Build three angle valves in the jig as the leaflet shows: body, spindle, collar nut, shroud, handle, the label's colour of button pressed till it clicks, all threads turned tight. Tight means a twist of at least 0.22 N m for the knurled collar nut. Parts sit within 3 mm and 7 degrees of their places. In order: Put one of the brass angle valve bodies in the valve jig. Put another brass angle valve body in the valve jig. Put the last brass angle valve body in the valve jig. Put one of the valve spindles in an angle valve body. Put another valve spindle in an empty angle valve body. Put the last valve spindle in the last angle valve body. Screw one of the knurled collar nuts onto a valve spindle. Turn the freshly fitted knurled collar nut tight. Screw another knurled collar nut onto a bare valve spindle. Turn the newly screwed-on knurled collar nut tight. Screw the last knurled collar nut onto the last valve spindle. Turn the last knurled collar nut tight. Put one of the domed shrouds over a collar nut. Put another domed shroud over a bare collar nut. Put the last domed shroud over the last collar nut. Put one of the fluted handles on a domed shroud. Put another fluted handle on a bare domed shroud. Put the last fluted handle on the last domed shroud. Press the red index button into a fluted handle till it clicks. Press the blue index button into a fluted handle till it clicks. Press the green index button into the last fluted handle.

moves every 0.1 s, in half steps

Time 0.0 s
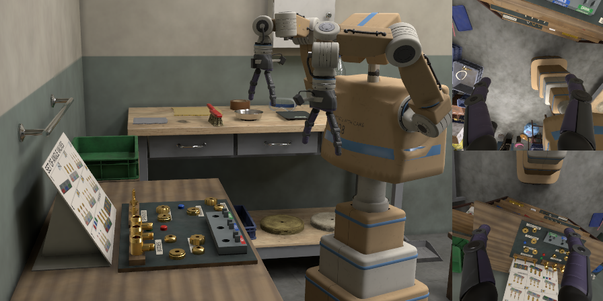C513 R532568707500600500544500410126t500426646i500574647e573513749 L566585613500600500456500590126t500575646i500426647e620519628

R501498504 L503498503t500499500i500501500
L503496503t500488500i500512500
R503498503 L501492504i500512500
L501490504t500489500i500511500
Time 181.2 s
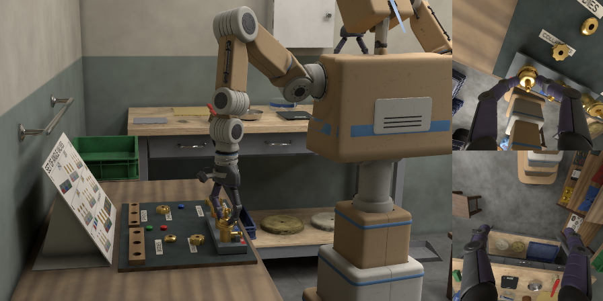C513 R619543778500600500405500470126t500426646i500574647e656488731 L503631596500600500436500577025t500521645i500480645e509508618

hold
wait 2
L502496501t500484494i500525489
L502496501501500498500t500496499i500506498
L503496499t500501500i500499500
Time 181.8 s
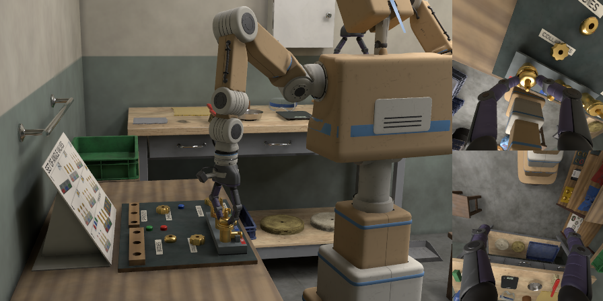C513 R619543778500600500405500470126t500426646i500574647e656488731 L503631596500600500436500577027t500522645i500479646e509508618

Lt500503500i500497500
Lt500506500i500493500
Lt500508500i500492500
Lt500506501i500493501
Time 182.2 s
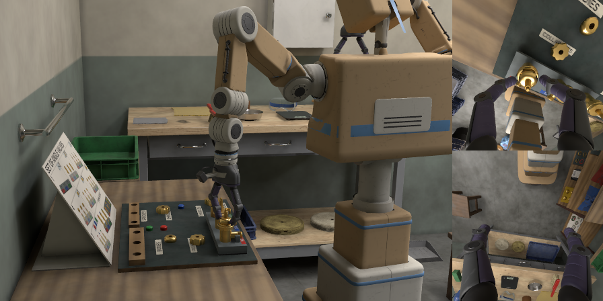C513 R619543778500600500405500470126t500426646i500574647e656488731 L503631596500600500436500577042t500530645i500472646e509508618

L502492501t500502501i500497501
L500466500
L493442502
L467438511499500502500
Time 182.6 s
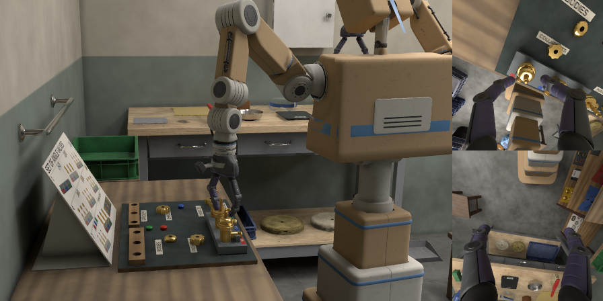C513 R619543778500600500405500470126t500426646i500574647e656488731 L501623597500600500436500577044t500531646i500470647e511503621

L438456523
L416490528
L404524531t500501500
L407550529
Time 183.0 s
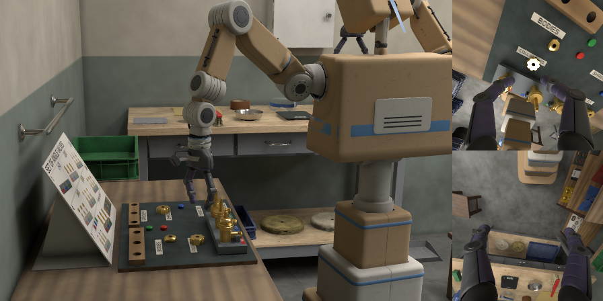C513 R618543779500600500405500470126t500426646i500574647e656488731 L483623603500600500436500577044t500531646i500470647e506503627

L413562529
L426568527
L441568521
L458556514
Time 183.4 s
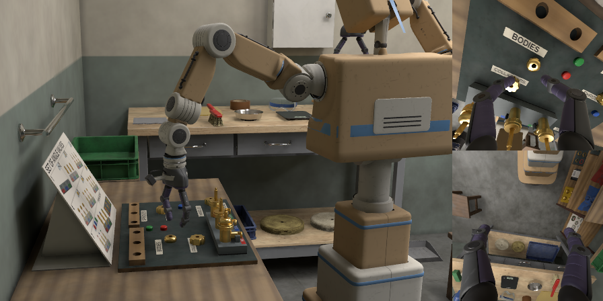C513 R619543779500600500405500470126t500426646i500574647e657488731 L468638609501600500436500577045t500531646i500470647e495518628

L475538507
L489522503
L497510501
hold
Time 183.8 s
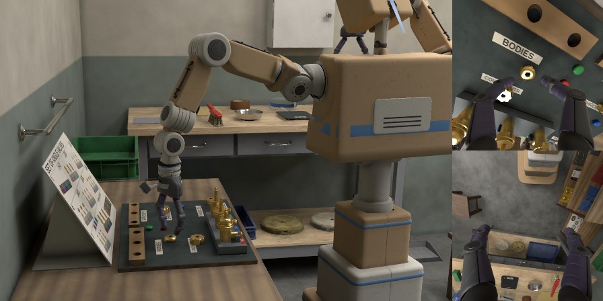C513 R619543778500600500405500470126t500426646i500574647e657488731 L465643609500600500436500577045t500531646i500470647e492524628

hold
hold
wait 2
L503508499
L503518499
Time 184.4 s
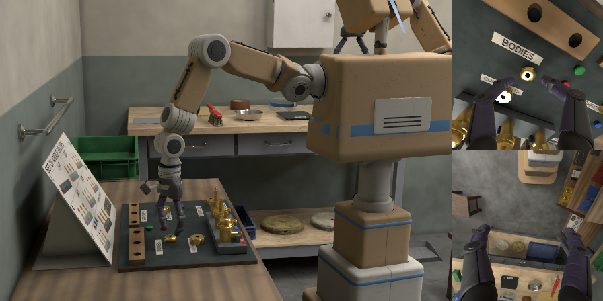C513 R619543779500600500405500470126t500426646i500574647e656488731 L465644609500600500436500577045t500531646i500470647e492524628

L502524501
L502524501t500493500i500506500
L503518499500500500500t500496499i500504499
L503512499t500488496i500518495
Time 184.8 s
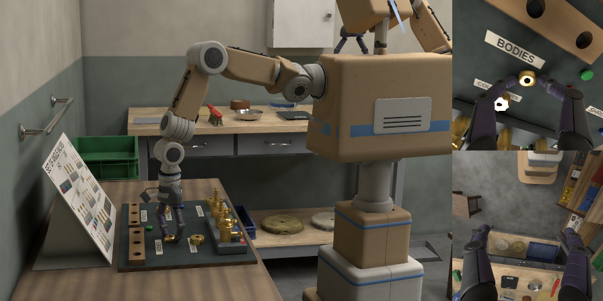C513 R619543778500600500405500470126t500426646i500574647e656488731 L465649609500600500437500577036t500526646i500474646e490529628

Lt500495500i500505500
Li500498501
Lt500493499i500510498
Lt500483493i500527489
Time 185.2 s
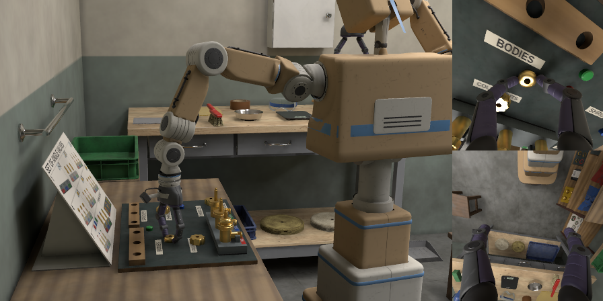C513 R619543779500600500405500470126t500426646i500574647e656488731 L465649610500600500436500577028t500523646i500478646e490530628

Lt500475488i500538480
Li500536481
Lt500474488i500538480
Lt500475489
L504494499
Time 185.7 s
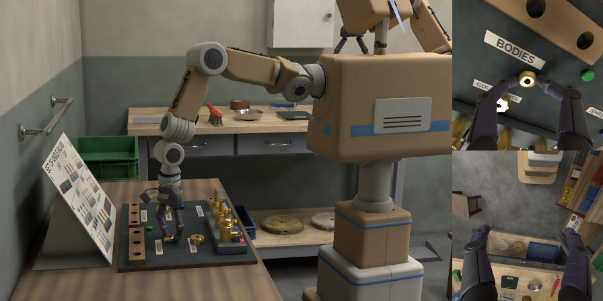C513 R619543778500600500405500470126t500426646i500574647e656488731 L465649609500600500436500577026t500521645i500479645e490530628

L508476500
L516452503
L532428506
L546416512
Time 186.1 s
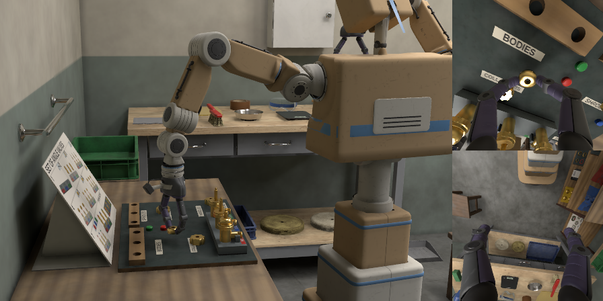C513 R619543778500600500405500470126t500426646i500574647e657488731 L468641610500600500436500577025t500521645i500479645e494521628

L558414516
L565420518e550422509
L576430520
L581442521
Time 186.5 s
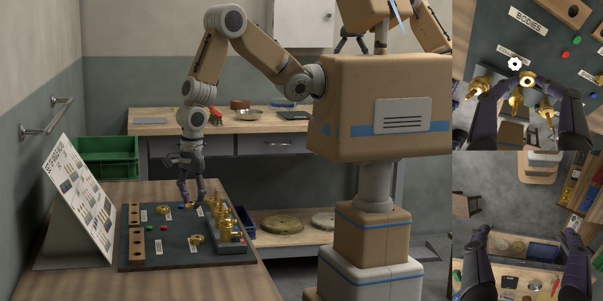C513 R619543779500600500405500470126t500426646i500574647e656488731 L482625614499600499437500577025t500521645i500479645e504503631

L583458524
L577474522e516468528
L558488516e497486530
L539496510e491498522
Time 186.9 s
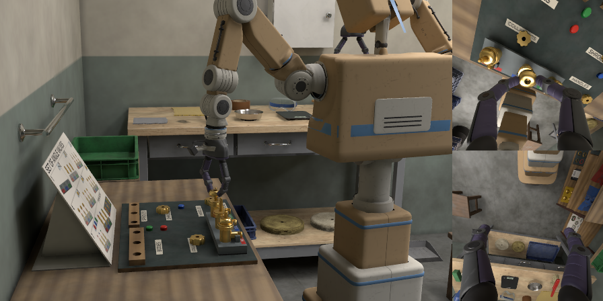C513 R619543779500600500405500470126t500426646i500574647e656488731 L497619619500600499437500577025t500521645i500479645e509495636

L522500505e490504512
L513498500e490504512
L509498499
hold
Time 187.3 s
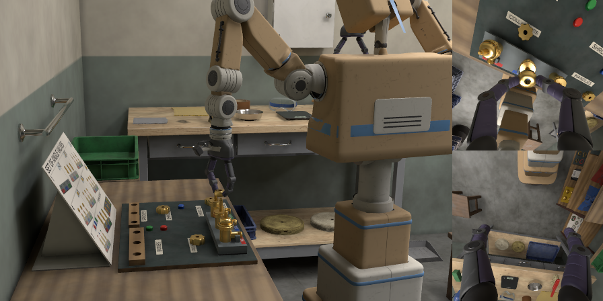C513 R619543778500600500405500470126t500426646i500574647e656488731 L500619620500600500436500577025t500521645i500479645e507496638

hold
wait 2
L503498499
L504504501e487508507
L504508501e481514509
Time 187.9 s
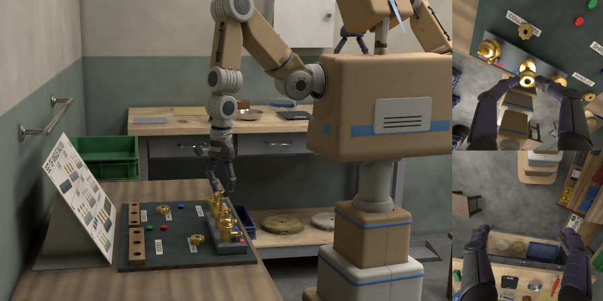C513 R619543778500600500405500470126t500426646i500574647e656488731 L500620620500600500436500577025t500521645i500479645e507496638

L503508499e481514509
L503508497e484514503
L503508499
L503508499
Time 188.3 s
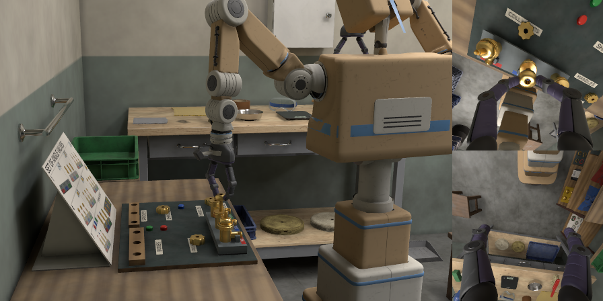C513 R619543778500600500405500470126t500426646i500574647e656488731 L500622620500600500436500577025t500521645i500479645e503499639

L502508501
L503508499
L503508499
L503508499
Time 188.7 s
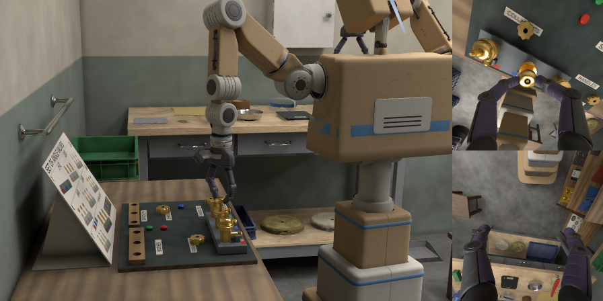C513 R619543778500600500405500470126t500426646i500574647e656488731 L500625620500600500436500577025t500521645i500479645e502501638

L503508499
L503508499
L503508499
L503508499
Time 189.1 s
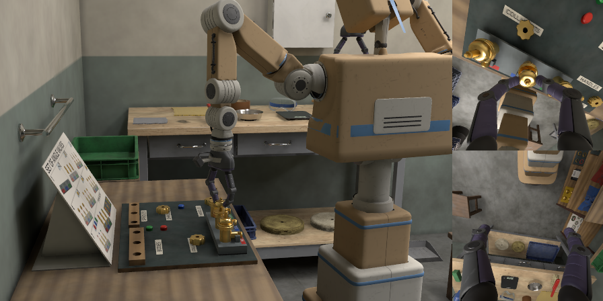C513 R619543778500600500405500470126t500426646i500574647e656488731 L500627620500600500436500577025t500521645i500479645e500503637

L503508499
L503508499
L503506499
L503508499
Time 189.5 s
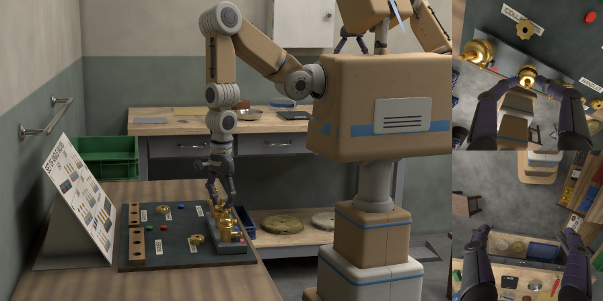C513 R619543778500600500405500470126t500426646i500574647e656488731 L500630620500600500436500577025t500521645i500479645e499505636

L503508499
L503506499
hold
L503496499
hold
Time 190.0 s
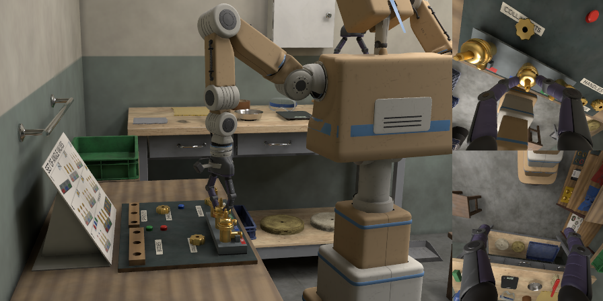C513 R619543779500600500405500470126t500426646i500574647e656488731 L500631620500600500436500577025t500521645i500479645e498507636

hold
hold
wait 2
Lt500483494i500526489
L503496499t500496499i500507498
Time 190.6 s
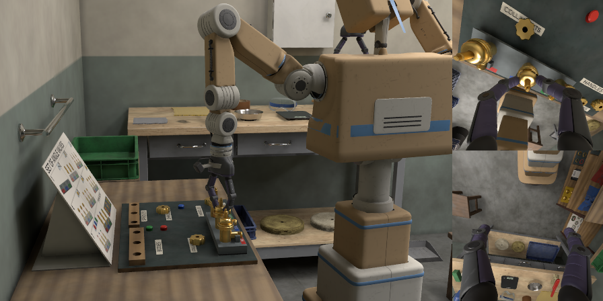C513 R619543778500600500405500470126t500426646i500574647e656488731 L500631620500600500436500577026t500522645i500479645e498507636

Lt500501500i500499500
Lt500503500i500497500
Lt500506500i500494500
Lt500507500i500492500
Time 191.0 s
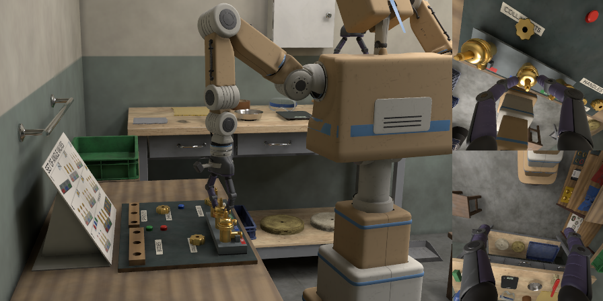C513 R619543778500600500405500470126t500426646i500574647e656488731 L500631620500600500436500577033t500526645i500476646e499506636

Li500494501
L503492499t500502501
L503468499502498501500
L497444501502496501500
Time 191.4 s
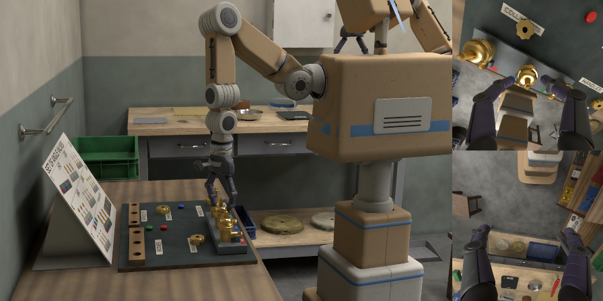C513 R618543778500600500405500470126t500426646i500574647e656488731 L500628620500600500436500577044t500531646i500470647e500504636

L480434510500492500500
L459440525500488500500
L439466542500486500500t500501500
L429494559500486500500
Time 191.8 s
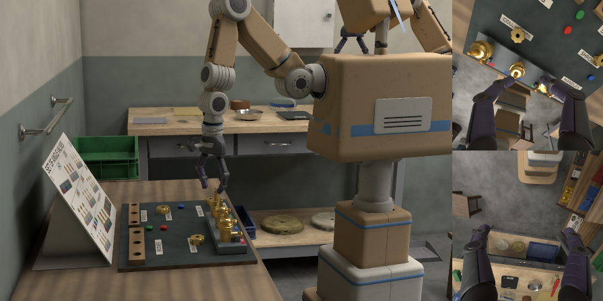C513 R619543779500600500405500470126t500426646i500574647e656488731 L492617625500600500430500572044t500531646i500470647e505495645

L437516574500484500500
L457526585502484501500
L477532593501484503500
L493534594501484503500
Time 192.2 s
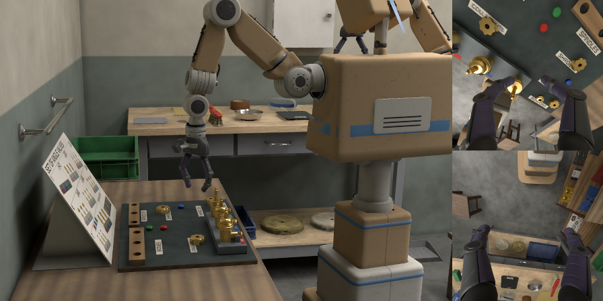C513 R618543778500600500405500470126t500426646i500574647e656488731 L481623643500600500423500563045t500531646i500470647e500499652

L512538594502484501500
L528540591502486501500e470532537
L542542587500486500500
L551542579500484500500
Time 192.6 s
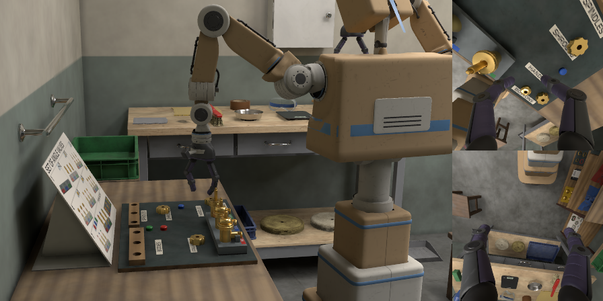C513 R619543779500600500405500470126t500426646i500574647e657487731 L486632662500600500416500554045t500531646i500470647e494506659

L553542565501486503500
L553540552501488503500
L542530534502490501500
L527518521
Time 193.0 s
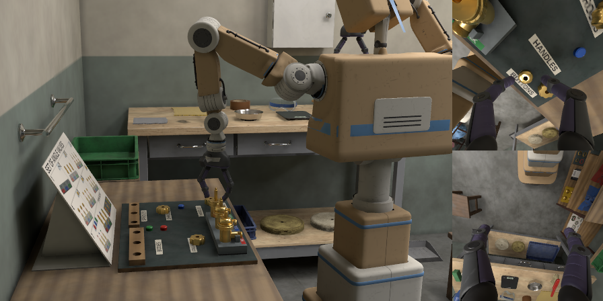C513 R619543779500600500405500470126t500426646i500574647e657487731 L496641674499600500411500546045t500531646i500470647e488515664

L517508512
L511504506500498500500
hold
hold
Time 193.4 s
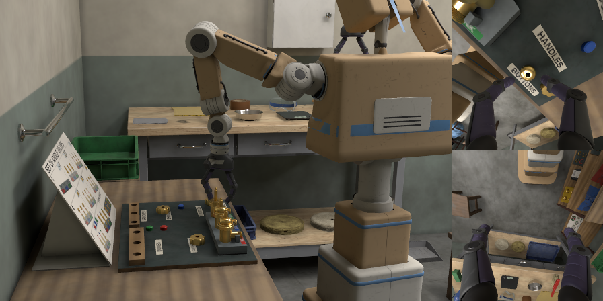C513 R619543779500600500405500470126t500426646i500574647e657487731 L498643675500600500411500545045t500531646i500470647e487518665

L503496499
hold
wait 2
L503508499
L503520499
